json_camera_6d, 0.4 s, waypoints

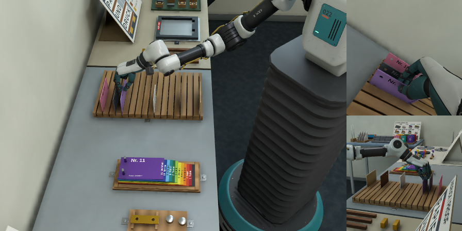R -205 -114 1401, -23 71 66, -97 -18 -14, 0, tips 15 39 125, 24 54 126, 6 54 125, -10 40 66, -22 39 59. Base. Camera 1853, 0 -68 -74
{"arm": {"position": [-0.205, -0.114, 1.401], "rotation": [-0.021, 0.676, -0.737, -0.973, -0.183, -0.140], "gripper": 0.000, "thumb": [0.015, 0.039, 0.125], "index": [0.024, 0.054, 0.126], "middle": [0.006, 0.054, 0.125], "ring": [-0.010, 0.040, 0.066], "little": [-0.022, 0.039, 0.059]}, "base": [0.000, 0.000, 0.000]}

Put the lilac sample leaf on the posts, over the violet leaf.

{"arm": {"position": [-0.205, -0.117, 1.397], "rotation": [-0.021, 0.676, -0.737, -0.973, -0.183, -0.140], "gripper": 0.000, "thumb": [0.017, 0.058, 0.117], "index": [0.022, 0.046, 0.122], "middle": [0.005, 0.047, 0.121], "ring": [-0.010, 0.040, 0.061], "little": [-0.020, 0.039, 0.055]}, "base": [0.000, 0.000, 0.000]}
